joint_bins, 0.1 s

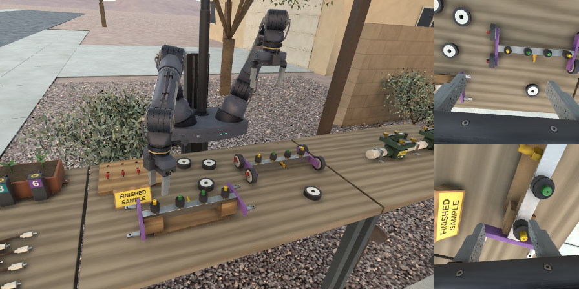R joints -8 54 -37 59 7 65 49, 617 -345 143, 3 -7 -100, 91 41 0, 59. L joints -28 19 1 76 -18 96 29, 430 113 408, 0 0 -100, 0 100 0, 110. Torso joints 593. Base. Camera 1260 -419 641, -82 34 -47, 35 93 6

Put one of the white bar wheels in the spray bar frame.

111 120 119 152 121 115 139 203 128 128 128 128 128 128 128 255 128 128 128 128
